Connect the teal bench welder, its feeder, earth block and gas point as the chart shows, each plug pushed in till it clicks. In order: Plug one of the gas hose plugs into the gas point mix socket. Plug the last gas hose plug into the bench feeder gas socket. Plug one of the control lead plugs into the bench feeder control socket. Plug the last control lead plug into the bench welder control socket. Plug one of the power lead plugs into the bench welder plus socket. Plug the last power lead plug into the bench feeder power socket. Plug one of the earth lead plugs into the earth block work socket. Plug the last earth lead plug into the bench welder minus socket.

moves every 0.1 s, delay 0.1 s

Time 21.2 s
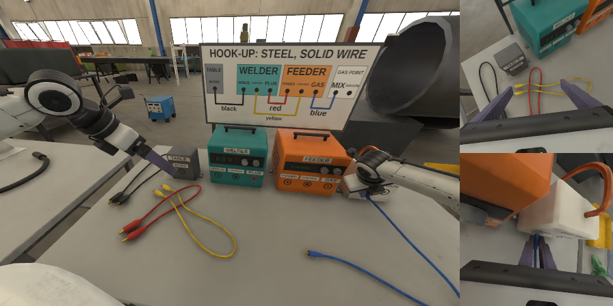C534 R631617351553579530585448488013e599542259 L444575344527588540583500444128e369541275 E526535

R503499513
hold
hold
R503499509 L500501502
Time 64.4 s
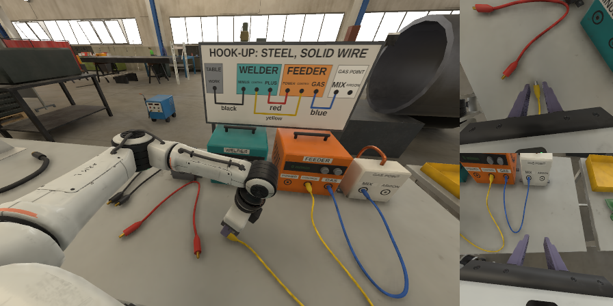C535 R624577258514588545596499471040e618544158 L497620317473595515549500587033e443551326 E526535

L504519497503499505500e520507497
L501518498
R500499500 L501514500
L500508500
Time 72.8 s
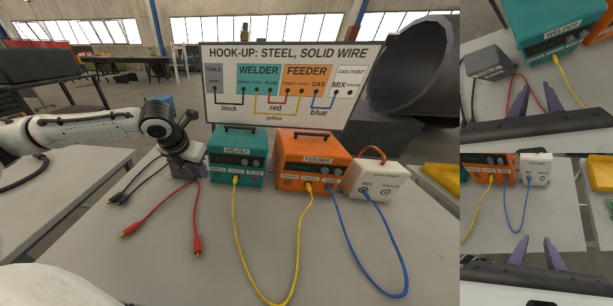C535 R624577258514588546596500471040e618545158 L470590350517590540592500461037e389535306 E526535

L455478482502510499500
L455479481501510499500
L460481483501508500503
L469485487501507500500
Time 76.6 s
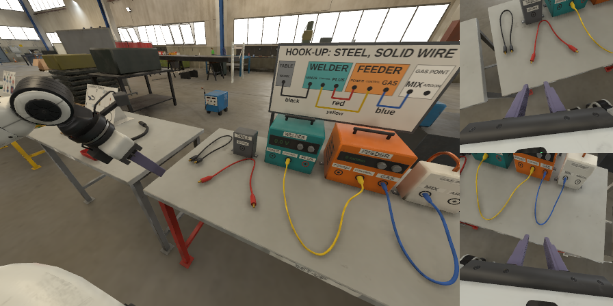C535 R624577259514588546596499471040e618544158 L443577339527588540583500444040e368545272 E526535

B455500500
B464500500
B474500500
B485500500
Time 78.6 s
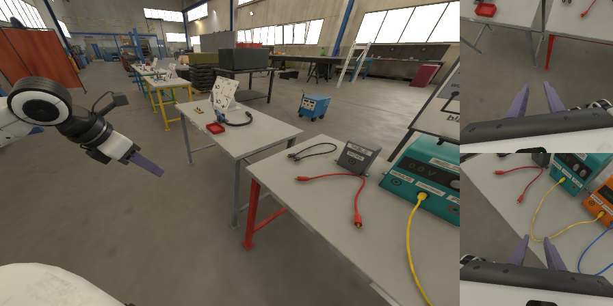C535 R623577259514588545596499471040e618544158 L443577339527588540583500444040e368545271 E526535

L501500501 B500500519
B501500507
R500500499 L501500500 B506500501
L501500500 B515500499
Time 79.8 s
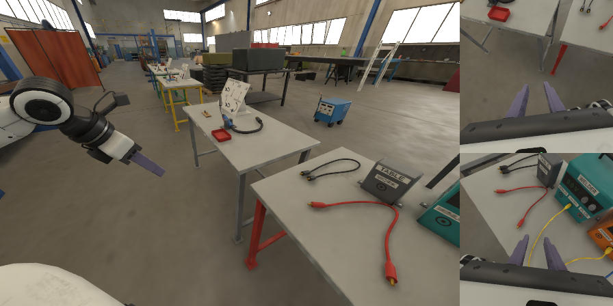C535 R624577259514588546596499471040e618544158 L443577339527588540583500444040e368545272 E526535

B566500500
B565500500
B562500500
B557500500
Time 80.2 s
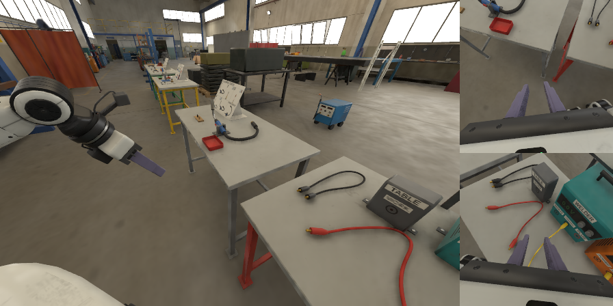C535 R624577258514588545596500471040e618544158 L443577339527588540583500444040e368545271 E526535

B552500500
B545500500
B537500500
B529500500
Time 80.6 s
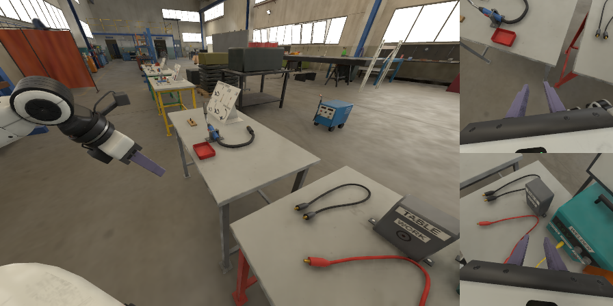C535 R624577258514588545596500471040e619544160 L443577339527588540583500444040e369545273 E526535

B519500500
B509500500
B502500497
B500500488
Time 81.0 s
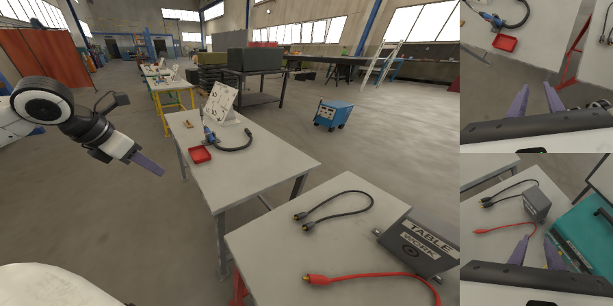C535 R623577258514588545596500471040e618544157 L443577339527588540583500444040e368544271 E526535

B500500475
R501500500 L501500501 B500500463
R501500499 B500500453
L501500500 B501500444
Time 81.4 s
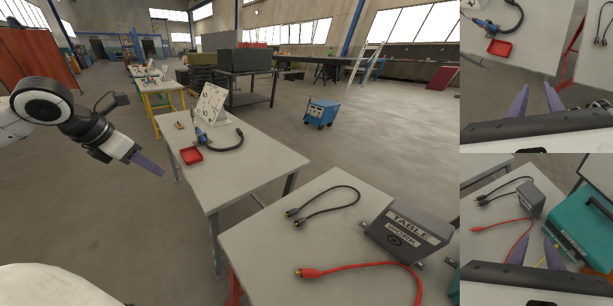C535 R624577258514588545596499471040e618544158 L443577339527588540583500444040e368545271 E526535

R500500499 B501500436
B500500430
B500500427
R500500499 B500500426
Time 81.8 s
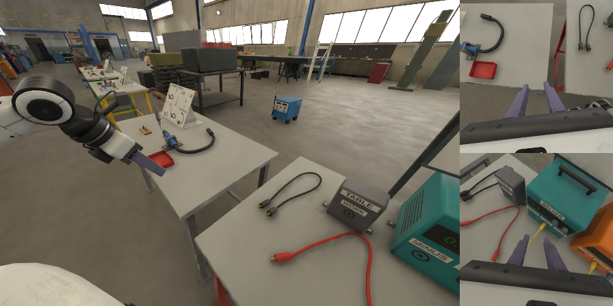C535 R624577258514588545596500471040e617545157 L444577339527588540583500444040e368544272 E526535

B500500427
B500500430
B500500435
B500500442
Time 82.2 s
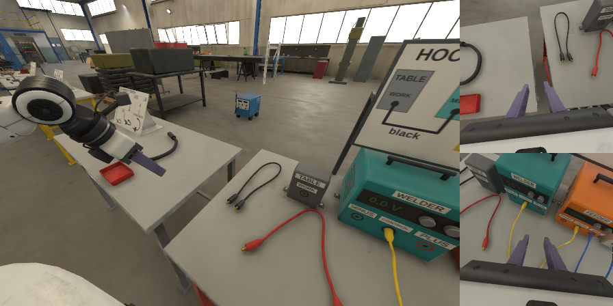C535 R624577258514588546596500471040e617545157 L444577339527588540583500444040e368544272 E526535

B500500451
R500500501 B500500461
B500500472
B500500484
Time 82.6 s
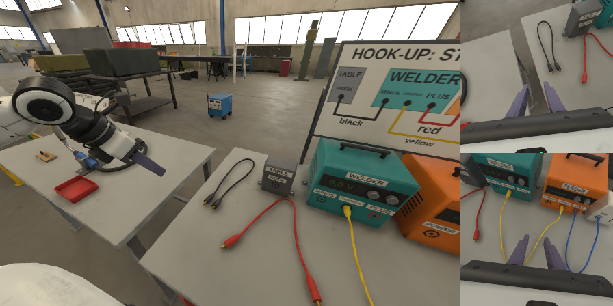C535 R624577258514588546596500471040e617545157 L444577339527588540583500444040e368544272 E526535

R499500501 L499500499
hold
L499500500
hold
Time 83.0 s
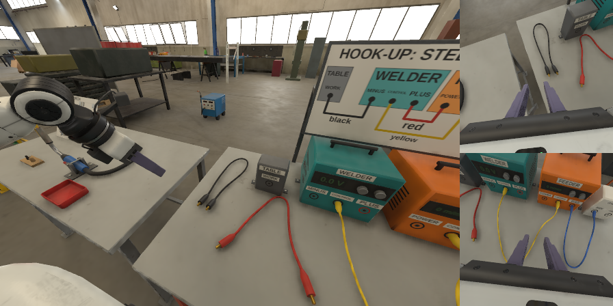C535 R624577258514588546596500471040e618544158 L443577339527588540583500444040e368545272 E526535

hold
R488503505500494500496
R475507511499487500500
R464511516498481500500
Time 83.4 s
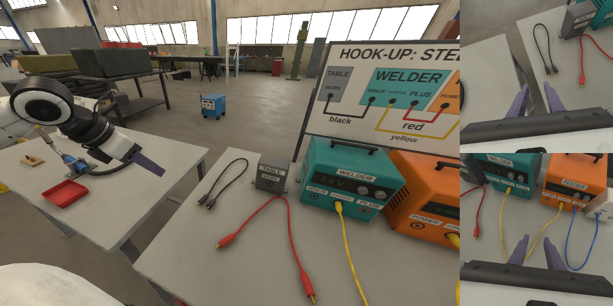C535 R620578260511588546597499477040e618544158 L443577339527588540583500444040e368545272 E526535

R455513519498476501500
R451514521498473501500
R450514521498473500500
R450515521499473500500
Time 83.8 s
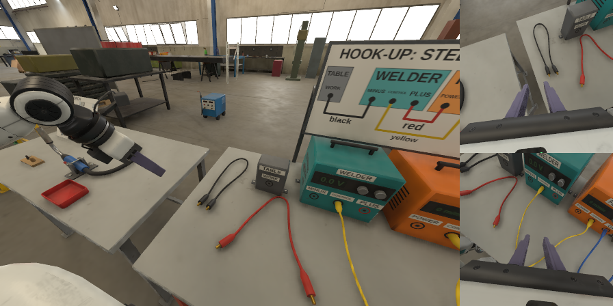C535 R600584269494590544599499514036e622540167 L443577339527588540583500444040e368545272 E526535

R450515520499473500500
R450515519498473500500e509486547
R451514520498473500500e506484552
R451514520499473499500
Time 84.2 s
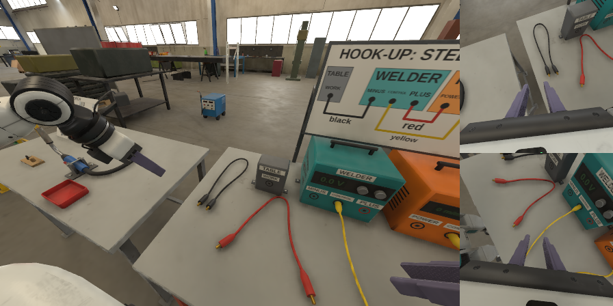C535 R577591278478591534584500554036e627535185 L443577339527588540583500444040e368545272 E526535

R451515519499473499500
R452514520499473499500
R453514520500473499500
R453514519500473499500e482499559
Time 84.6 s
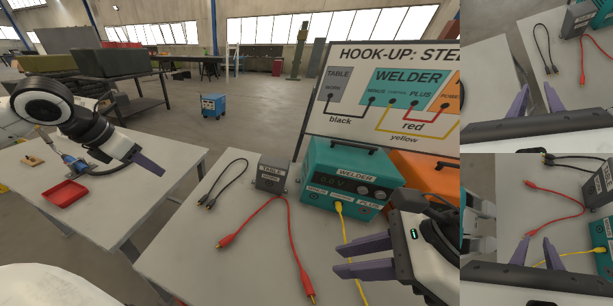C535 R555597286468593520554500584036e627531212 L443577339527588540583500444040e368545272 E526535

R453514519500473499500
R453514519500473498500
R453514520500473498500
R454514520501474498500e460508551
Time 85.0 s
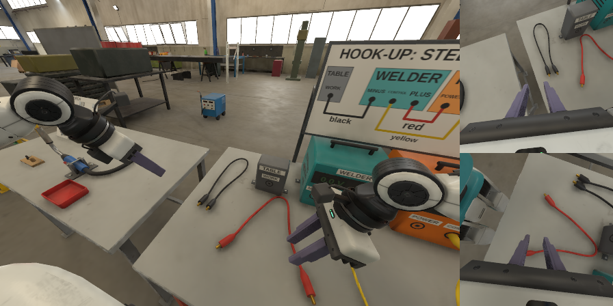C535 R534604295465594504514501599036e616532239 L443577339527588540583500444040e368545272 E526535

R454515519501474498500e456508546
R455515519501473498500e450511543
R455514520501473499500e446513538
R456514520502474499500e444513532
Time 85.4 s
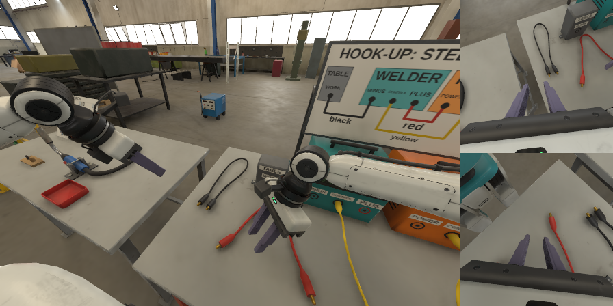C535 R513610303469595490472501596036e595536261 L443577339527588540583500444040e368544272 E526535

R460513519502476498500
R469510515502482499500
R478508511502487499500
R490504507
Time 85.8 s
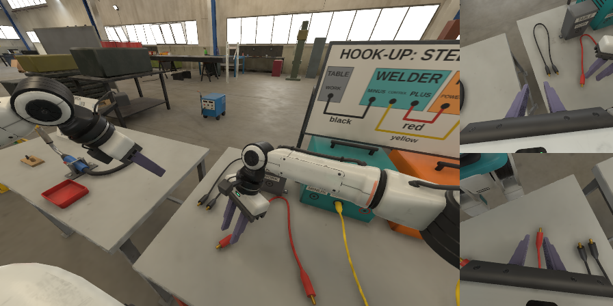C535 R497616310476595482442501582036e571543272 L443577339527588540583500444040e368545271 E526535

R498501503501499500500
R501500501
hold
R500501500
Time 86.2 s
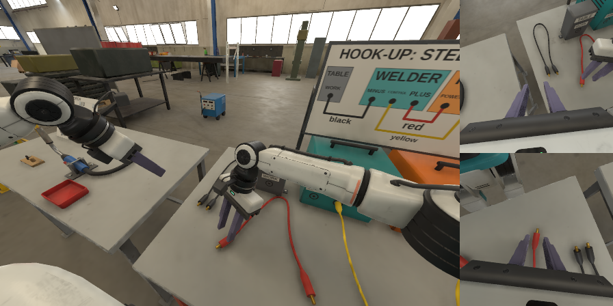C535 R495616311477596482439500580036e566543273 L443577339527588540583500444040e368545271 E526535

R500508500498501503500
R501515501495503507500
R501521502495503508500
R501525501496503506500
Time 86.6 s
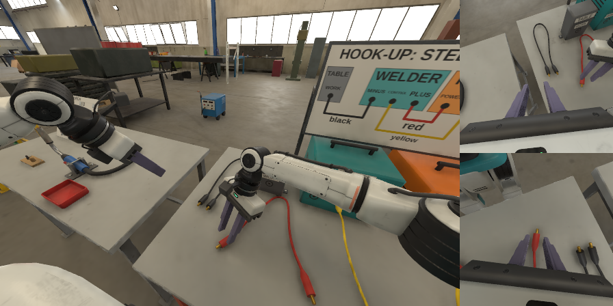C535 R496621312470593478442500581036e567548273 L443577339527588540583500444040e368545271 E526535

R500523500497502504500e498514499
R500518500
R500509500
R500503500
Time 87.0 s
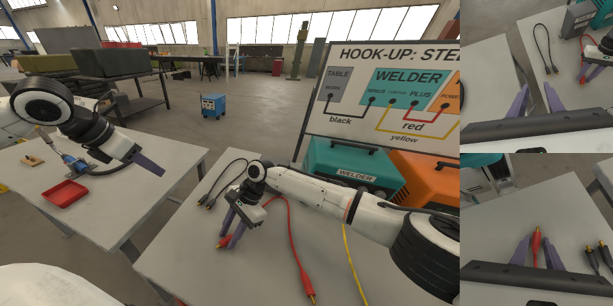C535 R496630311465590475443500582036e567555272 L443577339527588540583500444040e368545271 E526535

hold
R500500500500500500464
hold
hold
hold
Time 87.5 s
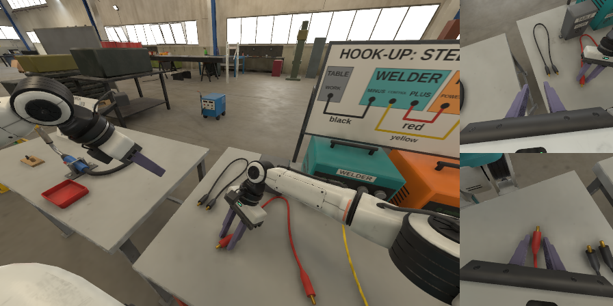C535 R496630312465590475443500582026e567555272 L443577339527588540583500444040e368545271 E526535

hold
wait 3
R500486501
R500471501501500499500
R502461500501501499500
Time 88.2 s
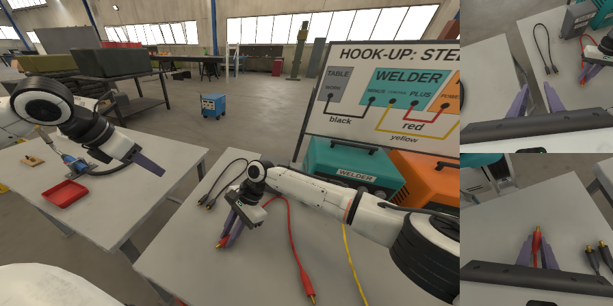C535 R496628312464590476443500582021e568554272 L443577339527588540583500444040e368545271 E526535

R504456499500503499500
R511451499499509499500e520470496
R517448499499515500500e528467492
R524446499500519500500e535468486
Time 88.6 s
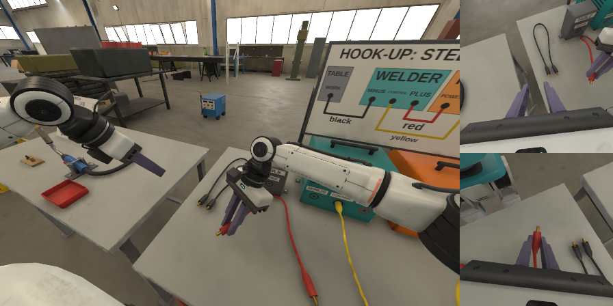C535 R498608312465591479450500586021e574543271 L443577339527588540583500444040e368545271 E526535

R529447499500523500500e538471481
R534455499499526500500e539474476
R539465498499528500500e539478472
R543478498499528500500e539482467
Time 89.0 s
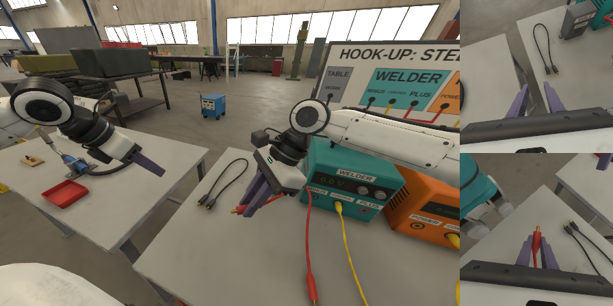C535 R511586311459591493482499598021e591530263 L443577339527588540583500444040e368545271 E526535

R547489498499528499500
R549498498499529499500
R550504498499529500500
R550507497499529500500
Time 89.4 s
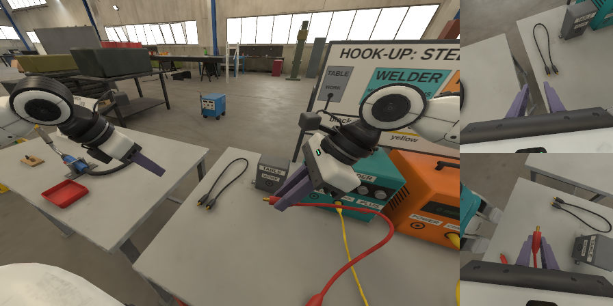C535 R531580310461591512527499596021e608524247 L443577339527588540583500444040e368545271 E526535

R551507497499529500500e523497463
R552507497500529499500e519496464
R552507496500529499500e516499465
R552507496499529500500e513501468
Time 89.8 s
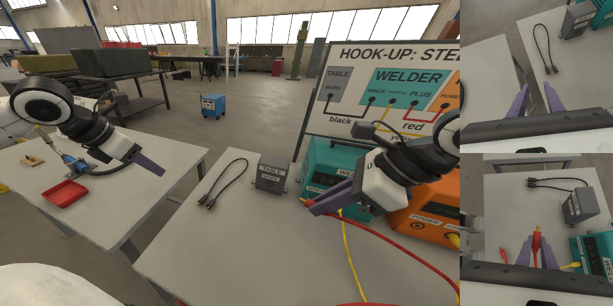C535 R554583309469591528567500575021e619524230 L443577339527588540583500444040e368545271 E526535

R553507496499528500500e511502470
R552507496499528499500
R552507496499529499500
R551509495499529499500
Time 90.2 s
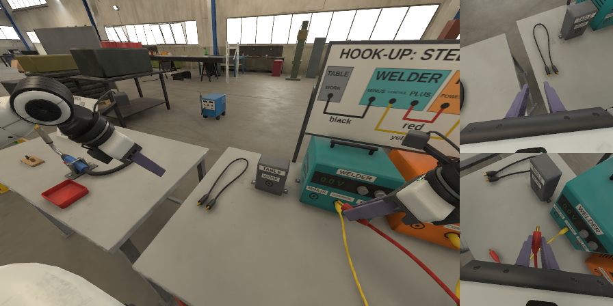C535 R578586307484591538592500538021e625525216 L443577339527588540583500444040e368545271 E526535

R549512495500529499500
R543521497500529500500e502504491
R535530500500529500500
R523539505500525499500
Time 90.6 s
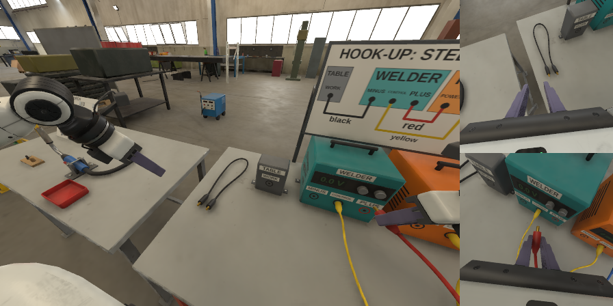C535 R599593306502591541600501494021e627527209 L443577339527588540583500444040e368545272 E526535

R513546511500520499500
R509541516500514500500
R508531520500507500500e494508526
R508522520500503500500
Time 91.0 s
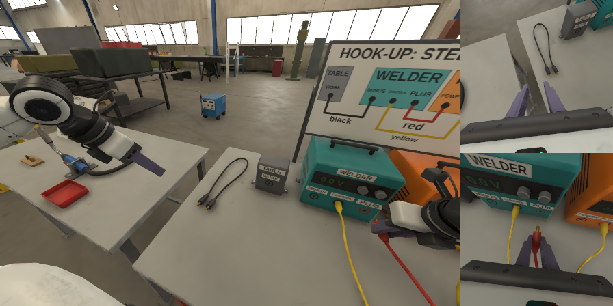C535 R607611310515591538593500463021e626533217 L443577339527588540583500444040e368545271 E526535

R507515517
R504508509
hold
hold
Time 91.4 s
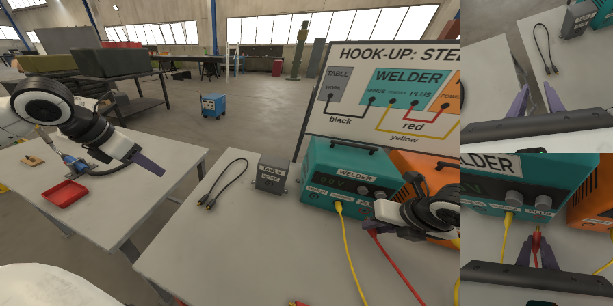C535 R610618317516591538592500461021e624535224 L443577339527588540583500444040e368545271 E526535

hold
hold
R502499507
R504499513500501500500
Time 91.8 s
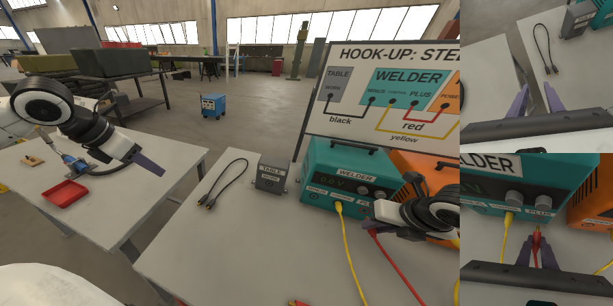C535 R610618317516591538592500461021e624535224 L443577339527588540583500444040e368545271 E526535

R504500513
R504500510
R503500507501500500500
R502500506
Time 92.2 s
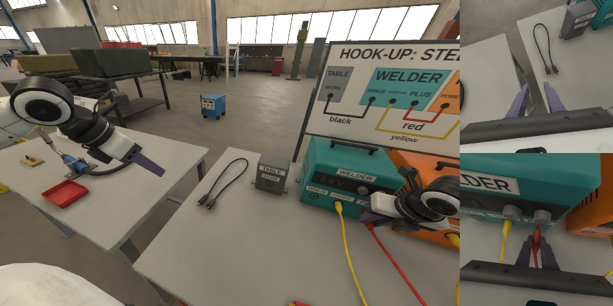C535 R612618323516591538592500460021e622536228 L443577339527588540583500444040e368545271 E526535

R502499506
R503500506
hold
hold
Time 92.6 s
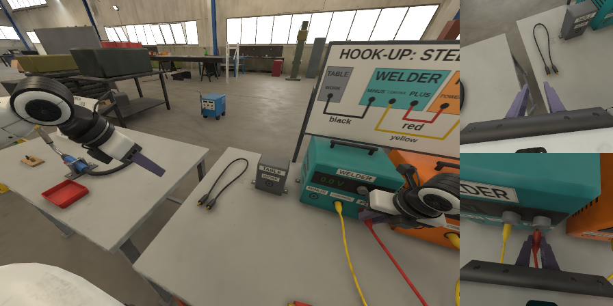C535 R613618325516591538592500461021e622536229 L443577339527588540583500444040e368545272 E526535

R501500502
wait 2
R502500504
R503500507
R504500509
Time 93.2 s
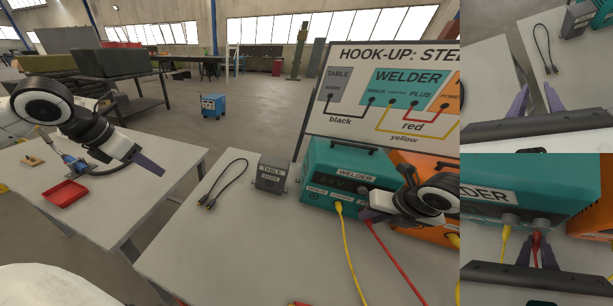C535 R613618325516591538592500461021e621536230 L443577339527588540583500444040e368545272 E526535

R505500511
R506500513
R506501513
hold
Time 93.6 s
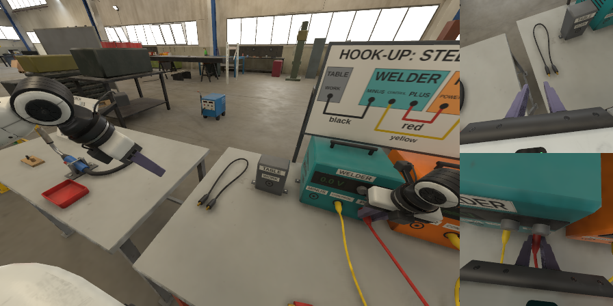C534 R614618327516592537592500461021e621537232 L443577339527588540583500444040e368545272 E526535

hold
R506500513
hold
R506500512
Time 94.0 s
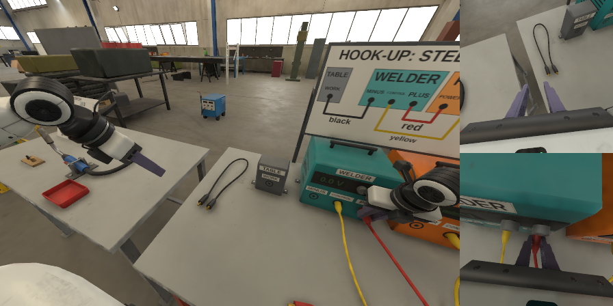C534 R614618327515592536592500461021e621537233 L443577339527588540583500444040e368545272 E526535

R504500509
R503500505e501498498
R501500501e502495495
R499500498e502498496
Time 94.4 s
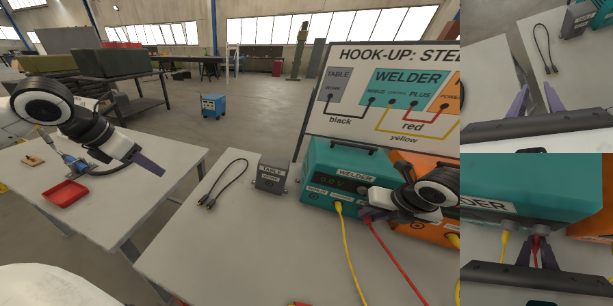C534 R614618327516592537592500461021e621536232 L443577339527588540583500444040e368545272 E526535

R499500498
hold
hold
E491503
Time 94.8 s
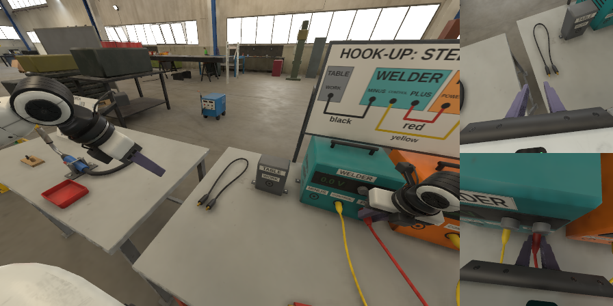C535 R614618326516591538592500461021e621536230 L443577339527588540583500444040e368545271 E526535

E468513
E438525
E417533
E414534
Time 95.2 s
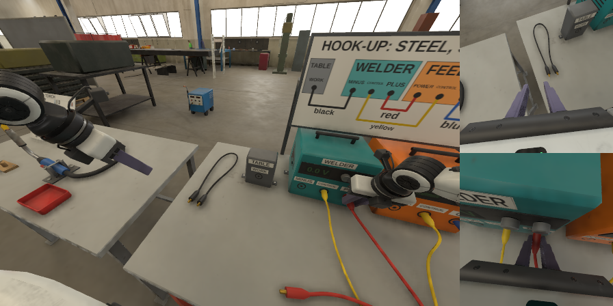C537 R601617339512591540596500472021e620535245 L431576332522588543589500454040e364544256 E519537

E434526
hold
hold
hold
